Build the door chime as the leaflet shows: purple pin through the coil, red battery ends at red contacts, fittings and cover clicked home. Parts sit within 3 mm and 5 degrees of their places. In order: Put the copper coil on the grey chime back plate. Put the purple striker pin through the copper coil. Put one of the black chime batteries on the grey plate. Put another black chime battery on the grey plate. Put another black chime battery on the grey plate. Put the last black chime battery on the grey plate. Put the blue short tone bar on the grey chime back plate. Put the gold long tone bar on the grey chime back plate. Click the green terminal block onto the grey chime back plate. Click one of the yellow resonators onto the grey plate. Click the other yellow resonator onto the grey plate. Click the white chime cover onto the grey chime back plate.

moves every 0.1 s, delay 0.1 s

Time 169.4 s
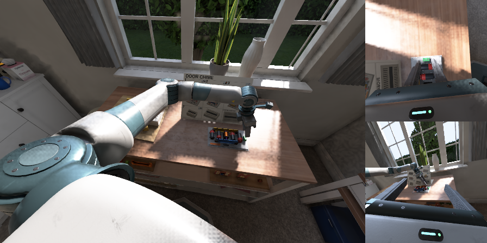C550 R624586227483507598591538513128e573631133 L587643350534594498498499400036e480581363 E530550

L432486507498480505540
L431488507498479505540
L430488507498479505533
L430489507498478504500
L429490507498478504500e445490505
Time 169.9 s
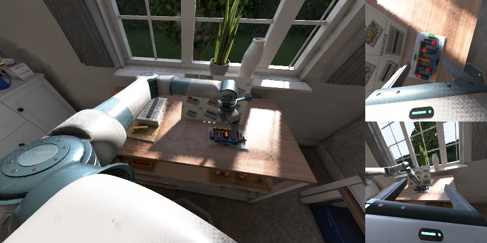C550 R625586227483507598591538513128e573631133 L557637354527596506531497405108e458578368 E530550

L429491507499478504500
L429493507499479504500
L429495507500478504500
L429497507500478503500
L428498507500478503500
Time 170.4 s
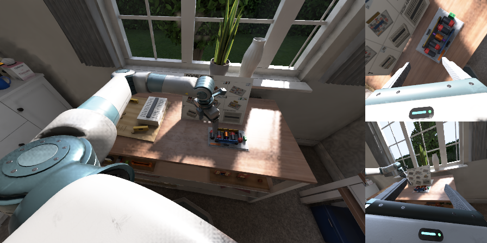C550 R625586227483507598591538513128e573631133 L527635357520597513559499419108e434575368 E530550

L428499508500478502500
L429500508501478502500e440492484
L429501507502478502500e440491481
L429502507502478502500e441489478
L430503507502478501500
